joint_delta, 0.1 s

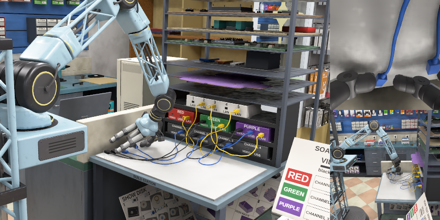R joints -17 53 -12 104 -111 -46 -41, 689 237 24, -5 54 -84, -99 11 13, 22, tips 0 -24 158, 30 124 157, 0 21 160, -30 124 157. Torso joints 629. Base. Camera -443 -998 579, 71 67 -23, 69 -72 3

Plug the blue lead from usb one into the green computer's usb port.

R497506503496504504500501t500500500i500499501m500500500r500500500 B500500500
